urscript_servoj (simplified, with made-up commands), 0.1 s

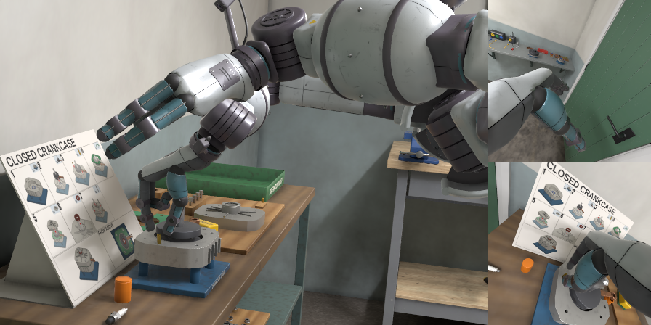R joints 120 13 -97 113 53 -98 112, 634 145 989, 4 -1 -100, 98 -21 4, 7, tips 22 38 153, 24 76 155, 9 55 92. L joints 79 113 -41 138 50 -79 153, 531 590 1237, 79 5 -61, 9 -100 3, 119, tips 21 14 152, 30 -130 154, 6 -130 154. Torso joints 436. Base. Camera 157 1553 1380, 22 -96 -17, -97 -23 7
right: servoj([2.0982, 0.2345, -1.6876, 1.9795, 0.9330, -1.7166, 1.9461])
right: rq_move(240)
right: set_thumb([0.022, 0.038, 0.153])
right: set_index([0.024, 0.076, 0.155])
right: set_middle([0.009, 0.055, 0.092])
left: servoj([1.3861, 1.9790, -0.7133, 2.4150, 0.8733, -1.3847, 2.6620])
left: rq_move(0)
left: set_thumb([0.021, 0.014, 0.152])
left: set_index([0.030, -0.130, 0.154])
left: set_middle([0.006, -0.130, 0.154])
set_torso([0.436])
set_base([0.000, 0.000, 0.0000])

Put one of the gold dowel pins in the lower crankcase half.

right: servoj([2.1135, 0.2497, -1.6684, 1.9985, 0.9534, -1.7312, 1.9389])
right: rq_move(244)
right: set_thumb([0.022, 0.039, 0.153])
right: set_index([0.024, 0.077, 0.155])
left: set_thumb([0.021, 0.013, 0.152])
set_base([0.000, 0.000, -0.0003])
